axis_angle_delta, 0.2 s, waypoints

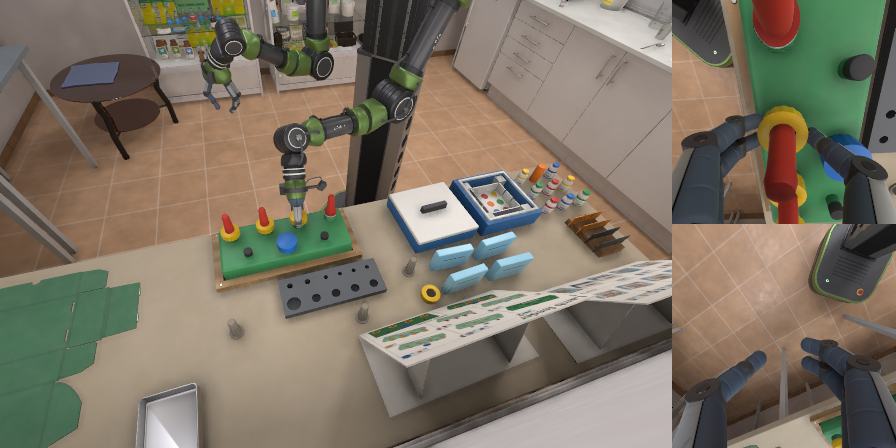R 397 -391 212, 0 0 -100, -37 93 0, 37, tips 0 -28 146, 12 27 147, -12 26 147. L 597 46 98, -1 -1 -100, 78 62 -1, 43, tips 0 31 145, 12 -30 146, -12 -30 146. Base. Camera 1076 427 814, -56 -29 -78, -51 86 4

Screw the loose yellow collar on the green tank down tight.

right position: 0.0 0.0 0.0; rotation: -0.93 -0.38 0.03 0.1; gripper: 3.8; thumb: 0.0 -0.1 0.0; index: 0.0 0.0 0.0; middle: 0.0 0.0 0.0
left position: 0.1 0.0 0.0; rotation: -0.01 -0.02 -1.00 34.5; gripper: 2.8; thumb: 0.0 -1.5 -0.4; index: 0.0 1.3 -0.3; middle: 0.0 1.3 -0.3
base: 0.0 0.0 0.0
